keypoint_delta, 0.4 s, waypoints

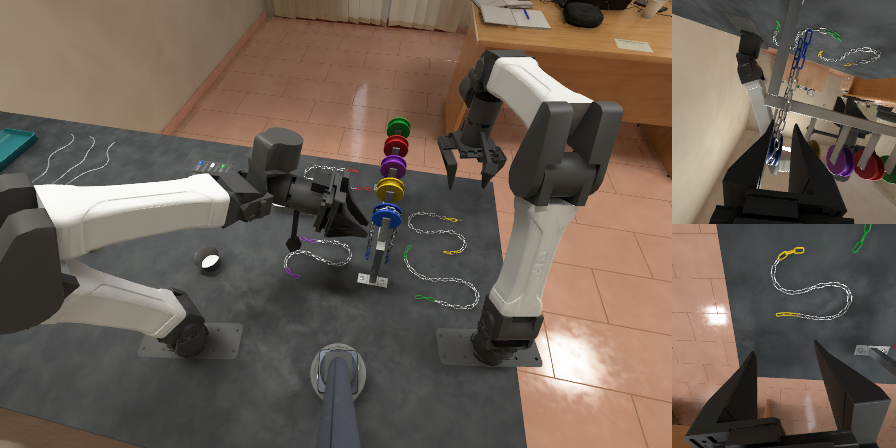R 310 522 479, 4 99 -10, -100 4 -2, 75. L 48 462 314, 96 25 -15, 13 7 99, 25. Camera 635, 0 82 57, 100 0 0

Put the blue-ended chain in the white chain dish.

L514497497499502498501502506
